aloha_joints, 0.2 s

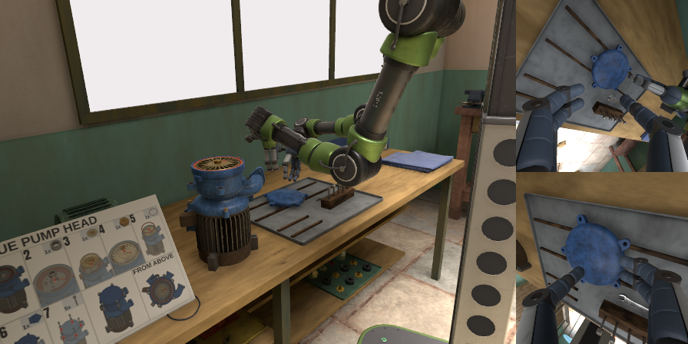R joints 21 27 55 62 -103 75, 589 -252 92, 0 42 -91, -4 -91 -42, 50, tips 0 -34 145, 12 33 147, -12 33 147. L joints -17 14 94 53 -73 126, 560 -68 212, 5 -40 -91, 28 -87 40, 50, tips 0 34 145, 12 -33 147, -12 -33 147. Torso joints 656. Base. Camera -20 1071 592, 47 -82 -31, -87 -48 -4
[-0.297, 0.251, 1.649, 0.933, -1.268, 2.199, 0.40, 0.000, 0.034, 0.145, 0.012, -0.033, 0.147, -0.012, -0.033, 0.147, 0.359, 0.469, 0.964, 1.080, -1.802, 1.317, 0.39, 0.000, -0.034, 0.145, 0.012, 0.033, 0.147, -0.012, 0.033, 0.147, 0.656, 0.000, 0.000, 0.000]

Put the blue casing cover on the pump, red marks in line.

[-0.357, 0.294, 1.408, 1.037, -1.145, 1.956, 0.40, 0.000, 0.035, 0.146, 0.012, -0.033, 0.147, -0.012, -0.033, 0.147, 0.370, 0.482, 0.931, 1.099, -1.829, 1.275, 0.40, 0.000, -0.034, 0.145, 0.012, 0.033, 0.147, -0.012, 0.033, 0.147, 0.656, 0.000, 0.000, 0.000]
